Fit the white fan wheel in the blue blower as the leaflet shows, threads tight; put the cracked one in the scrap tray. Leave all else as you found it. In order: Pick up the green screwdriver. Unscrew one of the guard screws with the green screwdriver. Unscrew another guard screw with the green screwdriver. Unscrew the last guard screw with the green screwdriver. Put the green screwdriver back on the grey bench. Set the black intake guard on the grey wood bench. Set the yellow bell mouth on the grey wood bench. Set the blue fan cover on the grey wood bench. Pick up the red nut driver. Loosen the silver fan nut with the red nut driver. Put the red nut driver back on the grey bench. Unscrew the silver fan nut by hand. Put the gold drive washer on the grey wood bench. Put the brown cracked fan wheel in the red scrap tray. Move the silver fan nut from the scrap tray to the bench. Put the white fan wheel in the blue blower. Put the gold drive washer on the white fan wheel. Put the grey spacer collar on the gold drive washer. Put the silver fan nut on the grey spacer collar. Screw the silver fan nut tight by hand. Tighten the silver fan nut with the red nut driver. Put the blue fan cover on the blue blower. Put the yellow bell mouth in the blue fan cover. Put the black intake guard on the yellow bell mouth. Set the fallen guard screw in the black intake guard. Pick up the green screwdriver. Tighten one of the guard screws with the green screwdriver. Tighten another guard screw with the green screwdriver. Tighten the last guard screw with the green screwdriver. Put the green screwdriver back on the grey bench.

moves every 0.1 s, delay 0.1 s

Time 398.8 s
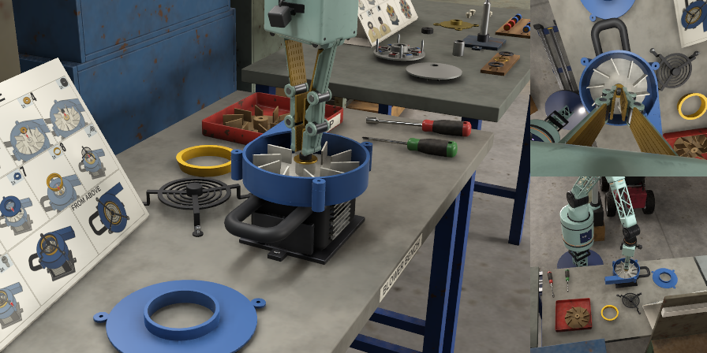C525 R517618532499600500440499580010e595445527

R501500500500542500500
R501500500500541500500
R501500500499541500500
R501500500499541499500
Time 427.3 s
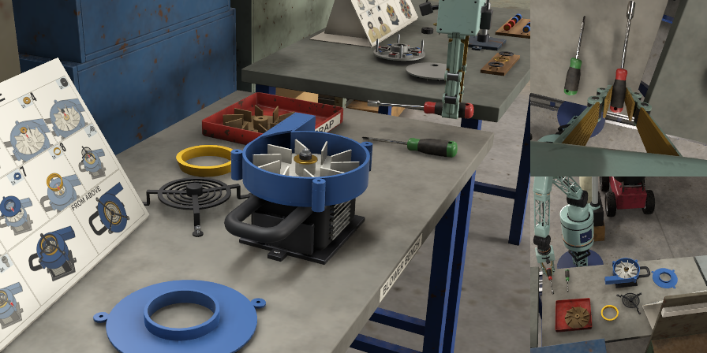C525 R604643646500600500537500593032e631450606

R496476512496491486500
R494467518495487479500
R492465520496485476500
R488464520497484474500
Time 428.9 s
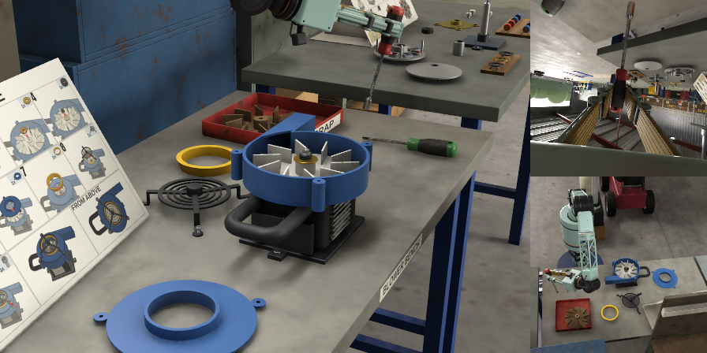C525 R566603657587527541458499591032e567492587

R465515478514483476500
R475521482511487482500
R485525489507492489500
R495518496
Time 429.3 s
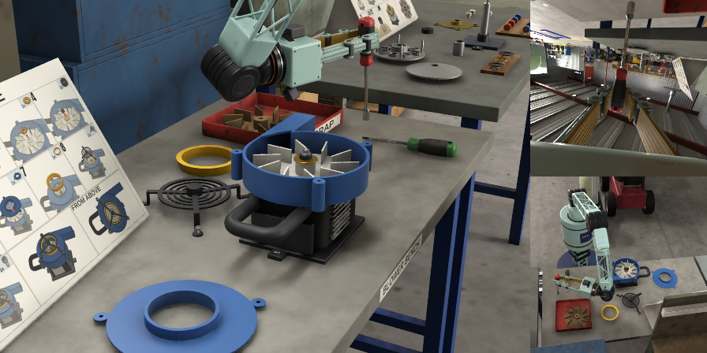C525 R553610650580495560440500580032e549514576

hold
hold
hold
hold
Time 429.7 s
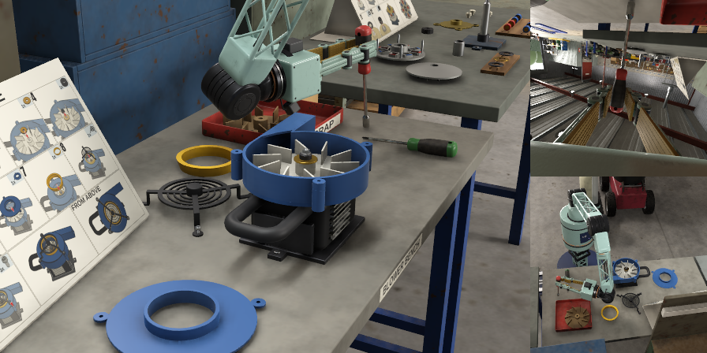C525 R553613649579492561439500579032e546521575

R500502500
R500504500
R500506500
R500506500
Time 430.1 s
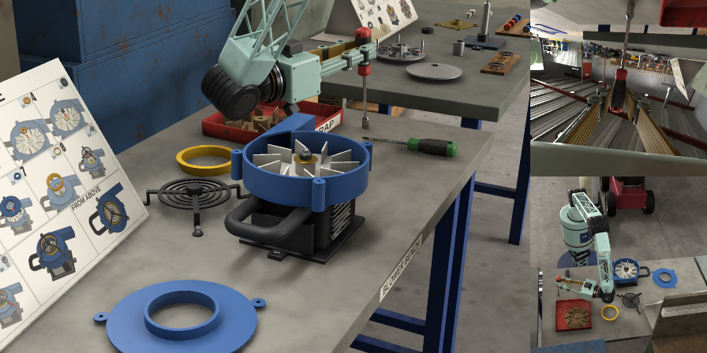C525 R553614649579492561439500579032e546521575

R500500500
hold
hold
hold
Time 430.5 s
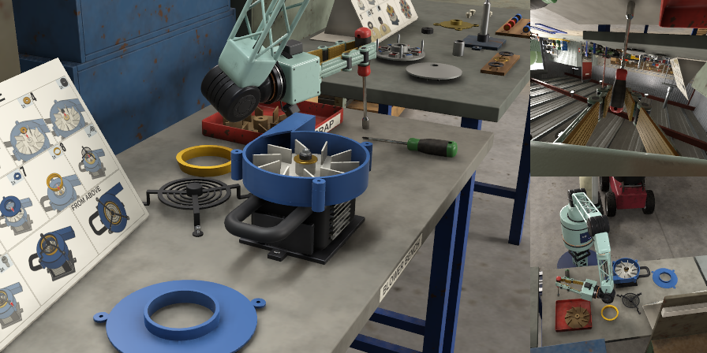C525 R553614649579492561439500579032e546521575

R500500500
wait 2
R500502500
R500503500
R500504500498500501500
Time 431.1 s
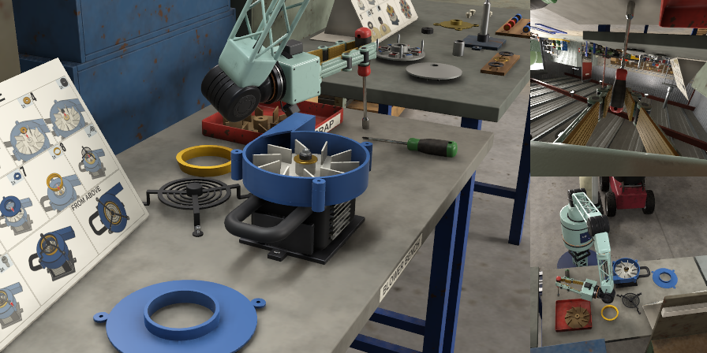C525 R553614649579492561439500579032e546521575

R500503501497500504500
R501503500494500507500
R501503500491500510500
R500503500489500513500
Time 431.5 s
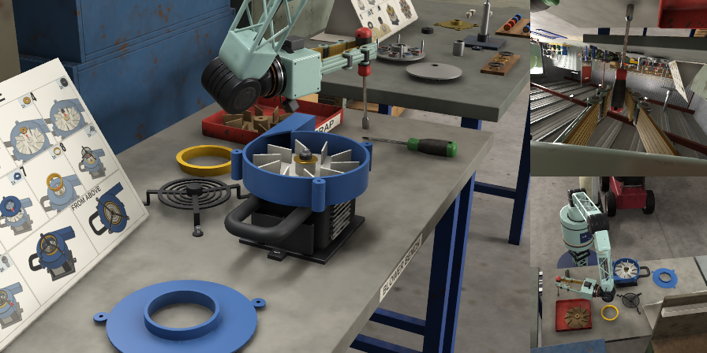C525 R553614649579499562438499579032e547518575

R500503500487501514500
R500503500487501515500
R500502501487501515500
R500502501487501515500
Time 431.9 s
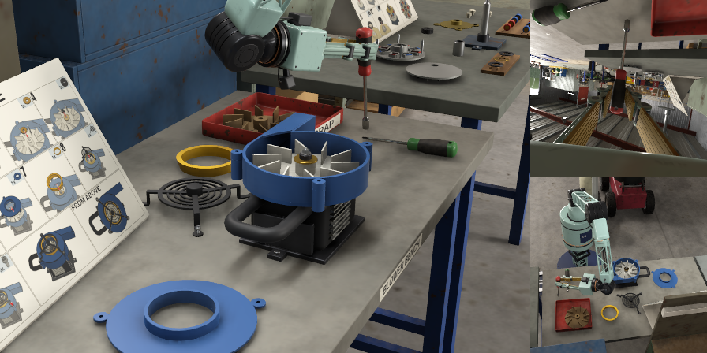C525 R553614649576524560438499579032e554502573

R501502501487501515500
R501503501487500515500
R500503500487500514500
R500503501487500515500
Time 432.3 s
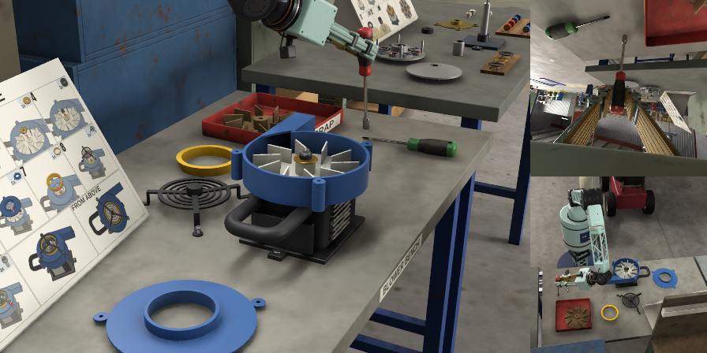C525 R553613650569549554438499579031e565485574

R501503501487501515500
R502503501487501515500
R501504501487500515500
R501505501488500515500
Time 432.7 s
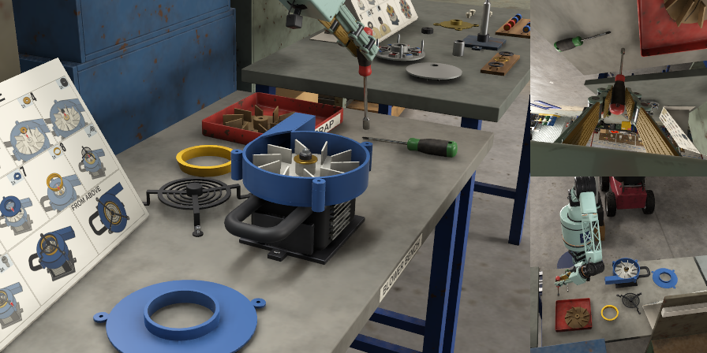C525 R554612650557570544439500579031e578471576

R501505501487500515500
R501506501487500515500
R502506501487501516500
R502506502487501516500
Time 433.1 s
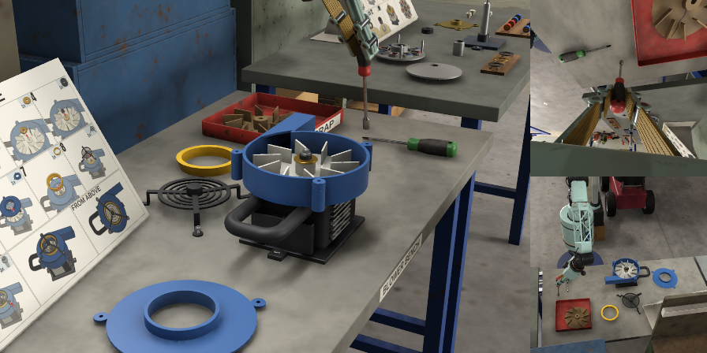C525 R554612650541586532438500579031e592460579

R502506502487500516500
R502507502487500516500
R502507501487500516500
R502507501489500513500
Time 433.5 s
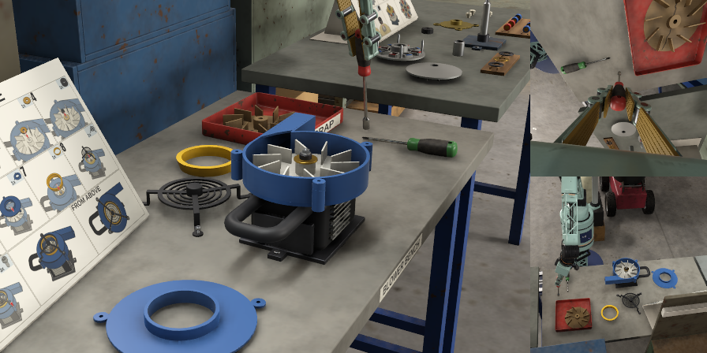C525 R554611650522596517439500579031e605452583

R502507502491500510500
R501507501495500506500
hold
hold
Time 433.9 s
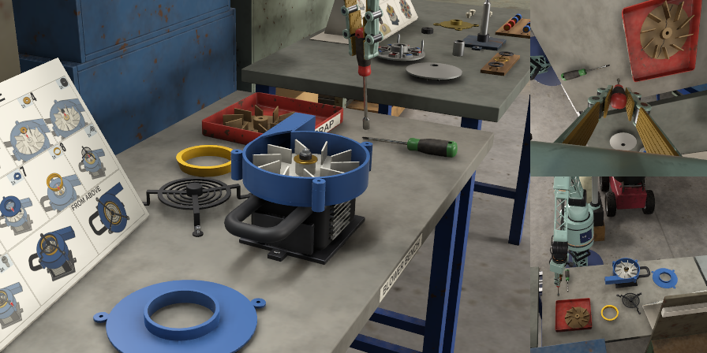C525 R555611651511599508438500579031e612449587

R504492503498500503500
R508479506495500506500
R512470509494500508500
R511475510494500508500
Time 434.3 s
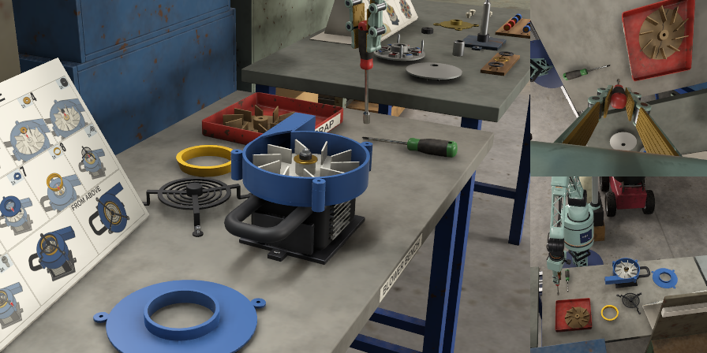C525 R557606652506600505438500579031e617447587

R507486507
R503494504498500501500
hold
hold
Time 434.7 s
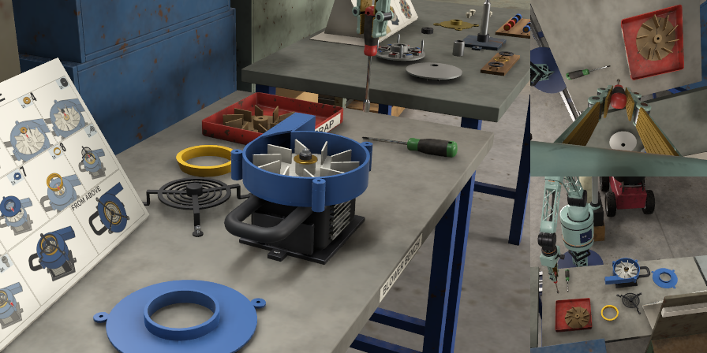C525 R559601654500600500438500579031e625443588

hold
R496495486500493500500
R491490471500486500500
R487485458501480500500
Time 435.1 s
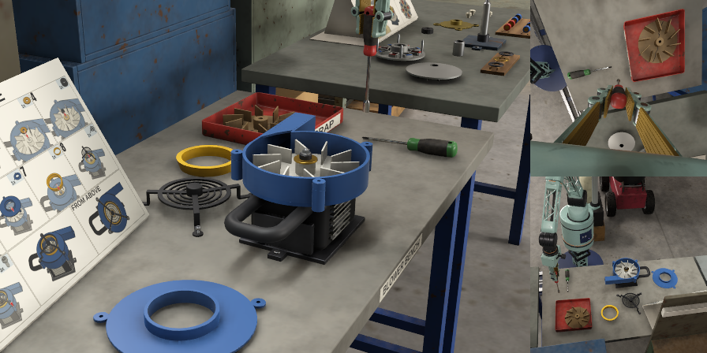C525 R558600651500600500433500575031e624443587

R485483453500477500500
R484483451499475499500
R484482451498474499500
R484483451498474500500
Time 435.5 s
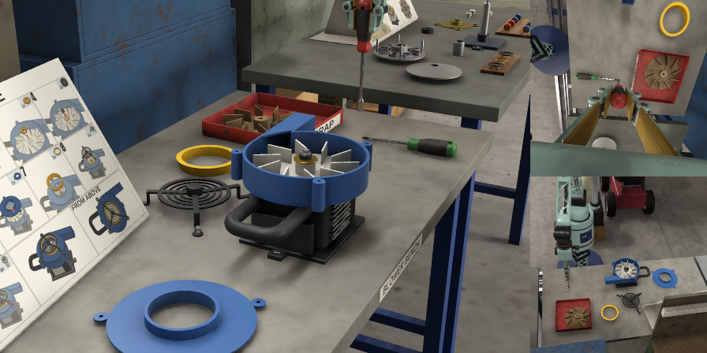C525 R551593632501600502413499548031e625437574

R484483450497475500500
R484483451498475500500
R484483451498475500500
R484482451498475500500
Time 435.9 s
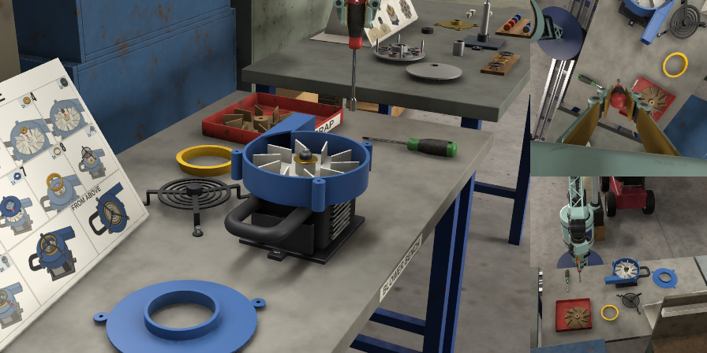C525 R544586612501600502401500513031e626432562

R483482450497475500500
R483483450497475500500
R484483451498475500500
R484483451498474500500
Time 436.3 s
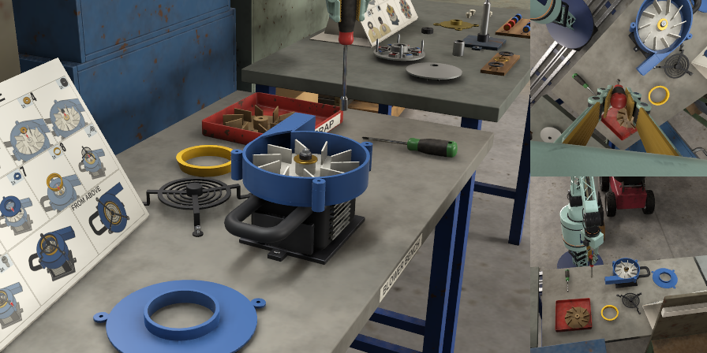C525 R537579591500600502403501478031e627429551

R483485450498474500500
R483487450498474500500
R483488449498474500500
R483490449498474500500
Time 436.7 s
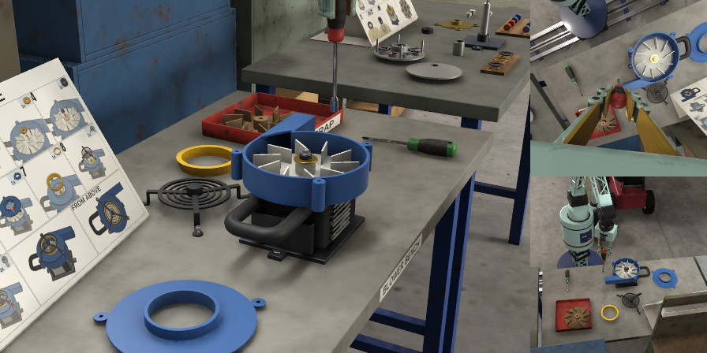C525 R530573571500600502418502443031e627428542

R482492449498474500500
R483493449498474501500
R482493449498474501500
R483494449498474501500
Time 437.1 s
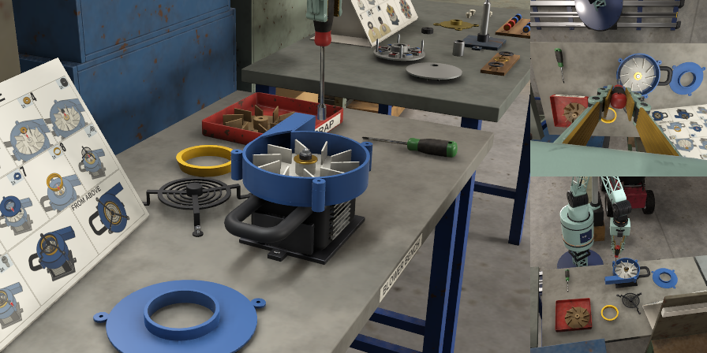C525 R523569550500600503445502417031e626428533

R484497452498476500500
R488506465498483500500
R493515481498490501500
R497514494
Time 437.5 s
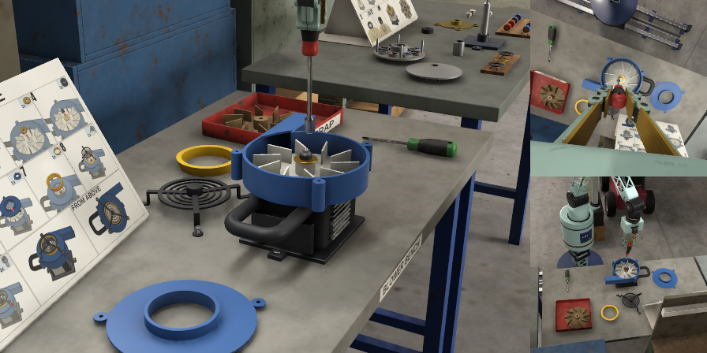C525 R517570533500600503471502404031e622429526

hold
hold
hold
hold
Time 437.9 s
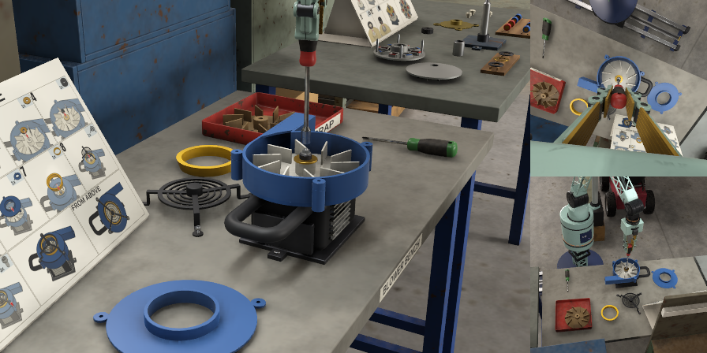C525 R517572532498600501473500404031e621429526

hold
hold
R500500500
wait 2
R500503499500502500500
R500506499500504500500
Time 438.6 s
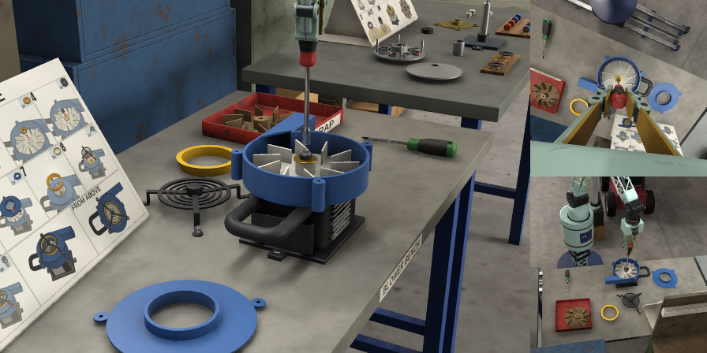C525 R517572532498600501473500404031e621430526

R500506499500505500500
R500504500500505500500
R500503500500504500500
R500504500500506500500
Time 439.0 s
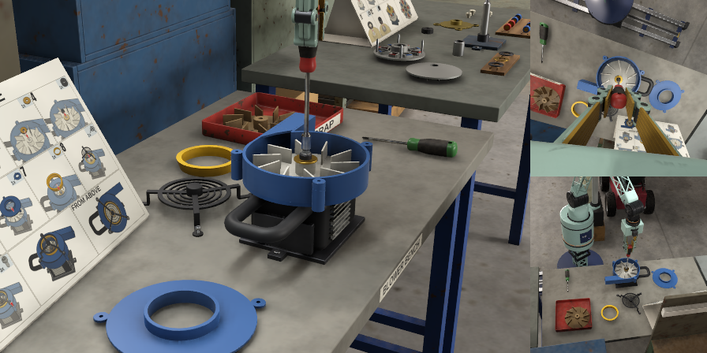C525 R517575532499600501467500406031e619430526

R501503500500513500500
R500503500500519500500
R500503500500523500500
R500503500500524500500
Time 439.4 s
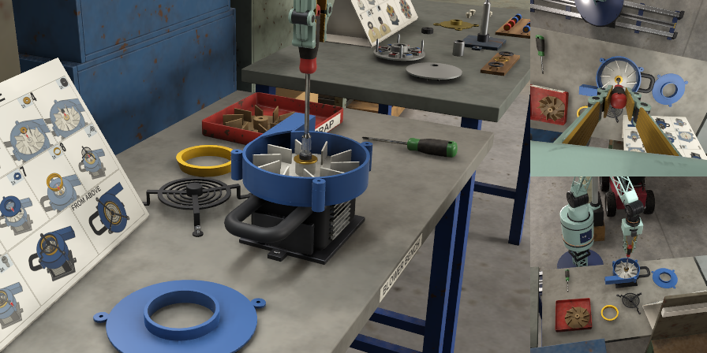C525 R517575532499600501452500413031e619430526

R500503500500524500500
R500503501500523500500
R500503501500518499500
R500503500501512499500
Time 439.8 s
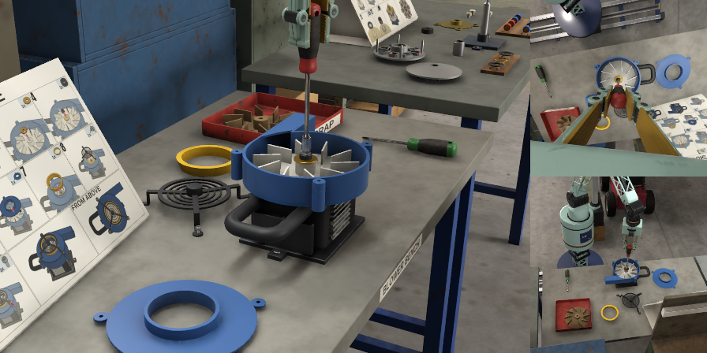C525 R517575532499600501425500434031e619430526

R500502499501509500500
R501500500501508499500
R501499501500508499500
R500499501500509499500
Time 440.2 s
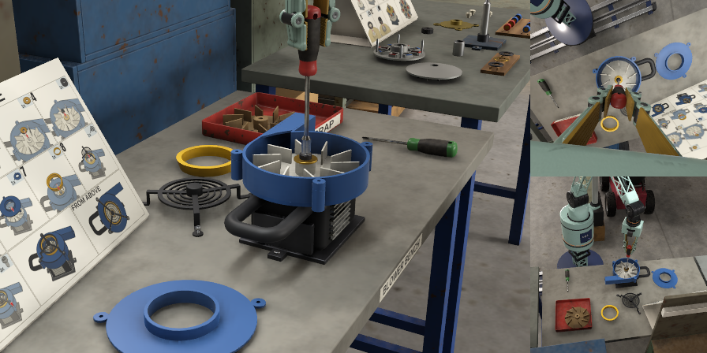C525 R517576531499600502416500446031e619430525

R500499500500515499500
R500499500501521499500
R500499500500524499500
R501499500500524499500
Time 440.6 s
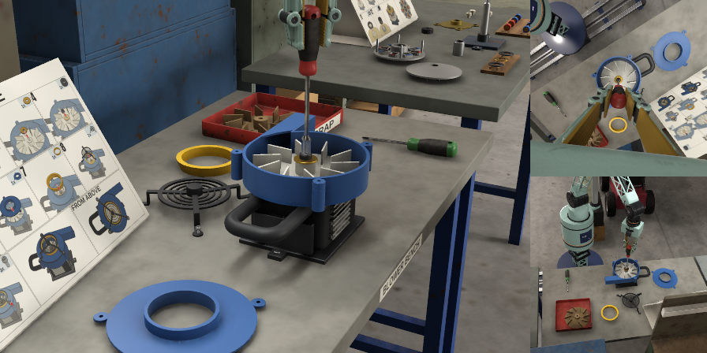C525 R517576532499600501407500464031e618431526

R500500500500500500500
hold
hold
hold
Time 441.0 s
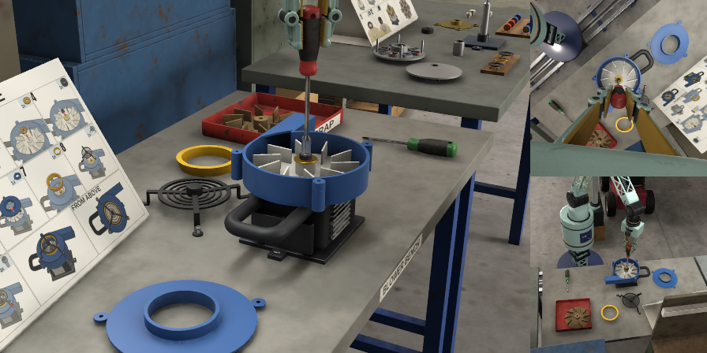C525 R517576532499600502404500471031e618431526

hold
hold
R501500500
R501501500500501500500
hold
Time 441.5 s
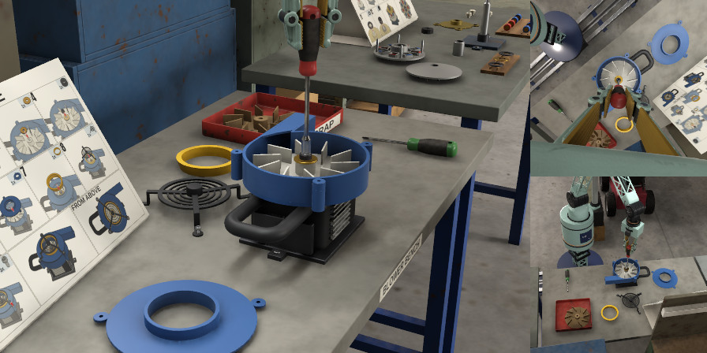C525 R517576532500600502404500471031e618431526

R500500500500502500500
R500500500500506499500
R500500500500510500500
R500500500500511500500
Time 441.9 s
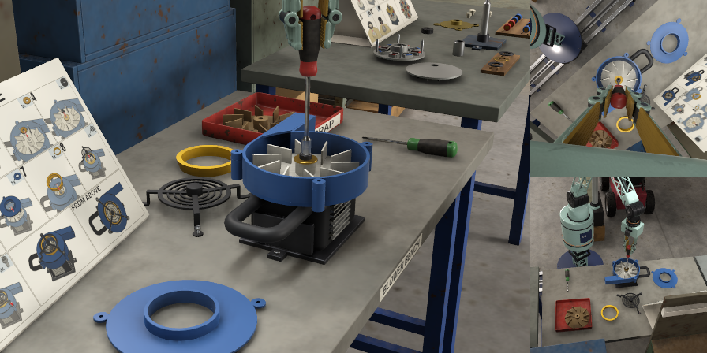C525 R517576532499600502403500476031e618431526

R500500500500512500500
R500500500500514499500
R500500500500498500500
hold
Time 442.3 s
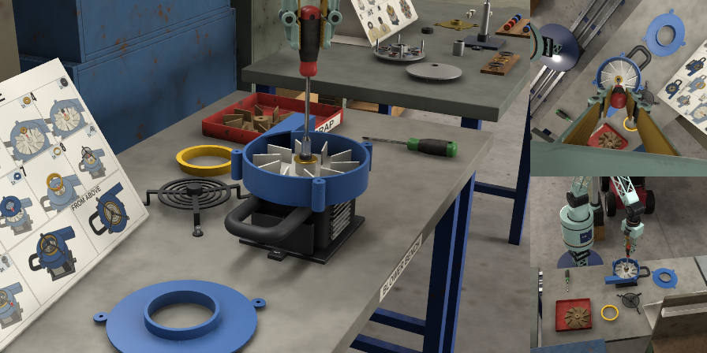C525 R517576532500600502400500490032e618431526

hold
hold
hold
R500496500
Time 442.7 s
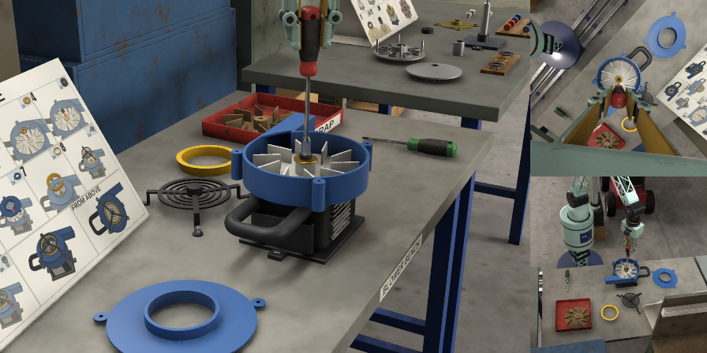C525 R517576532500600502401500484031e618431526

R500493500
R500490500
R501490502500501501500
R505490514499506500500
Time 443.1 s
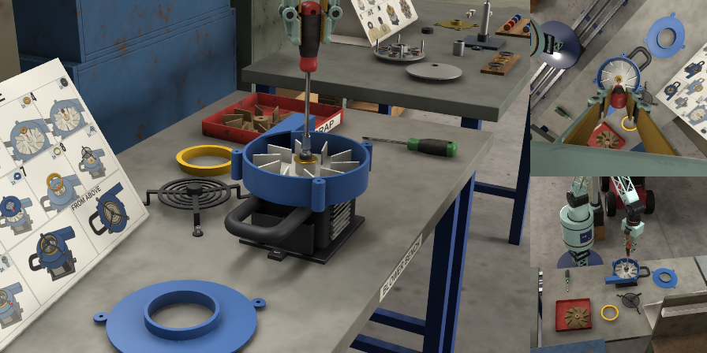C525 R517574532499600502401500484031e619430526

R509492529498513500500
R512497543498519500500
R515500550499523499500
R517502554501524499500
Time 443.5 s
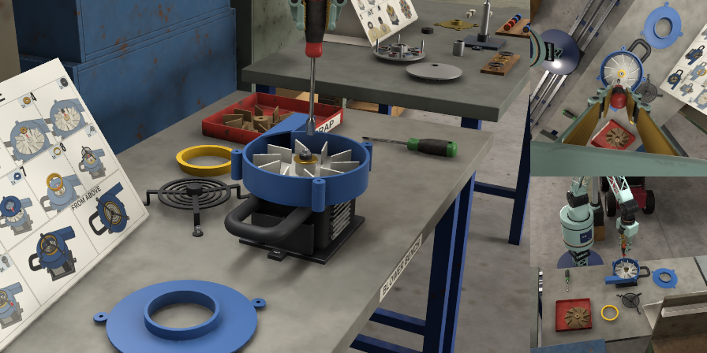C525 R520571542499600499400499500031e623428530

R517502555502524499500
R517502554502524499500
R516504554502525499500
R517507553502525499500
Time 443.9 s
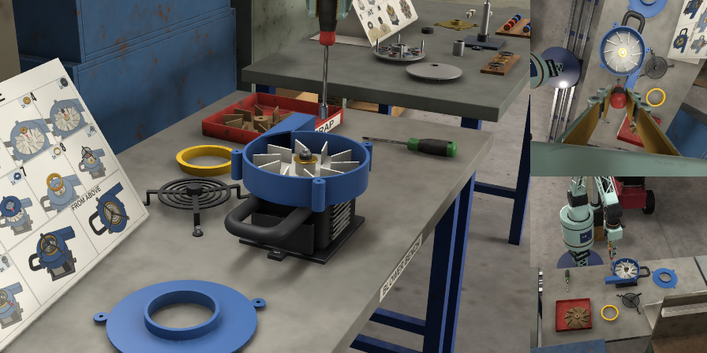C525 R527572564499600498406500535031e627428539

R517510553502524499500
R517514553502524499500
R516517552502524499500
R515518551502523499500
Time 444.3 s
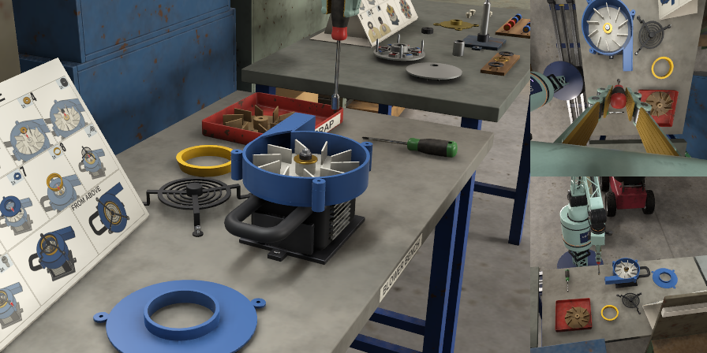C525 R535576586499600498424501565031e628429549

R515518551502523499500
R515517552502523500500
R516518552503523500500
R516518551502524499500
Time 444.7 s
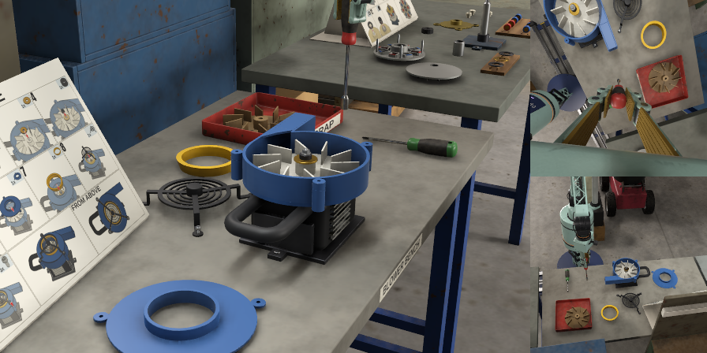C525 R542583607499600498450501587031e626432560

R515518551502524499500
R515518552502523499500
R516518552502523500500
R516518552502523500500
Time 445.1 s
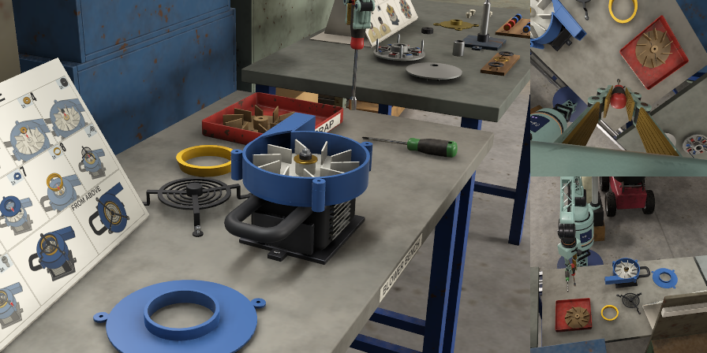C525 R549591629500600498482502598031e624436572

R514517548502522499500
R509512530502514499500
R503504512
hold
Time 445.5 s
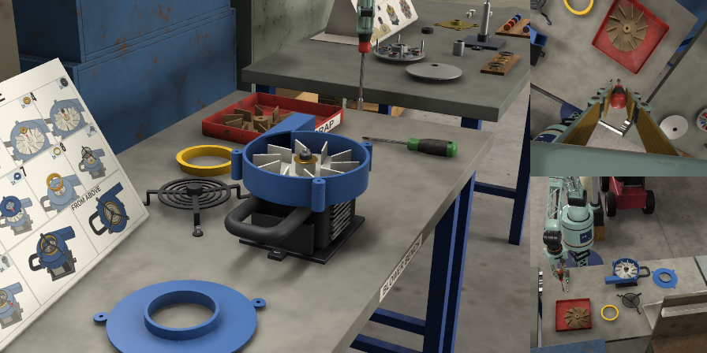C525 R555598647499600497511503599031e624442584

hold
hold
R499500499500500500500
R503504511500505500500
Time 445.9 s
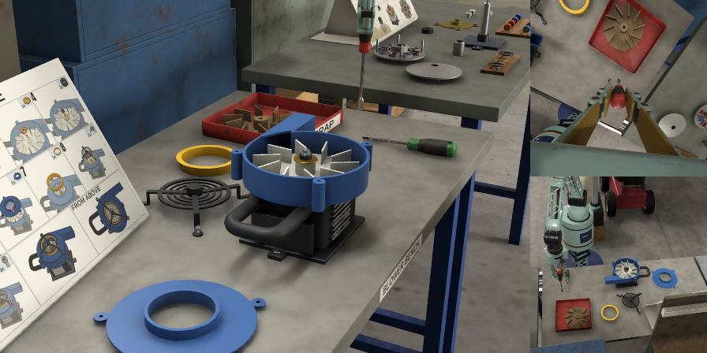C525 R555597647500600500512500599031e624441583

R510510530500514500500
R514517541499519500500
R512520538499517500500
R507521525501511500500
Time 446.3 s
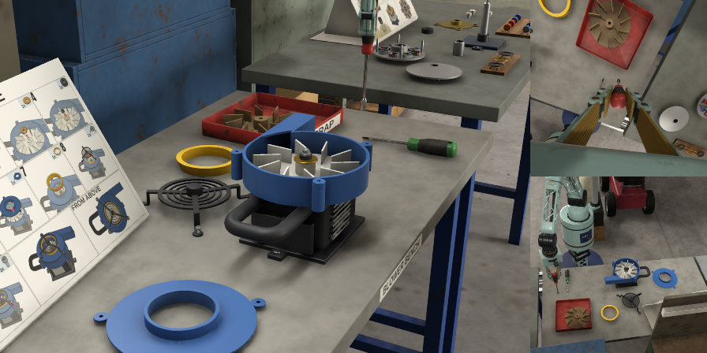C525 R558601657500600499528501596031e623445591

R503523511503505500500
R503520502
R504513498502500500500
R513507494
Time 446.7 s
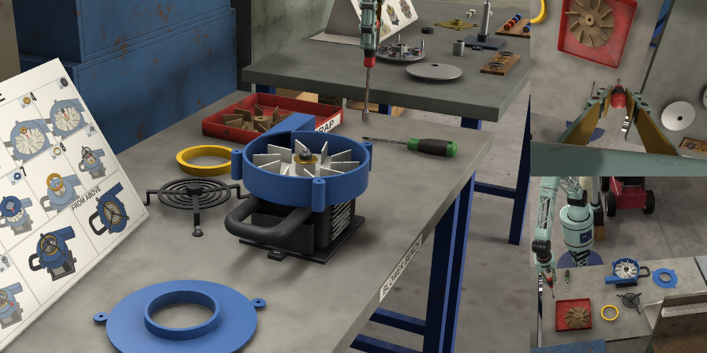C525 R560611664500600500537500593031e621450597

R526507489
R537512486
R541517484
R541522484
